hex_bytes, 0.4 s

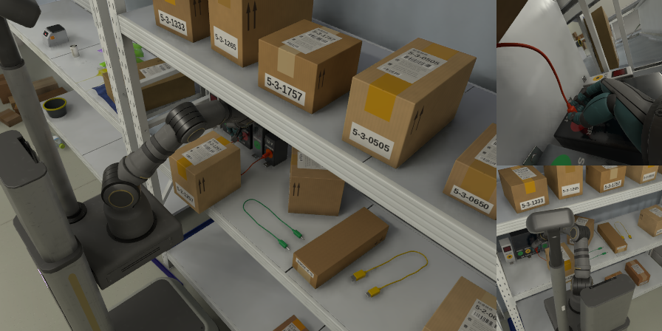R -40 972 1267, 22 95 21, -68 0 74, 8, tips 13 27 105, 20 48 106, 4 47 106. Base. Camera 1029, 0 66 75, 100 0 0

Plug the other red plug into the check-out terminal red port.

7DC7FD800800800800FFF7EE8127F48008008008018027ED800800800
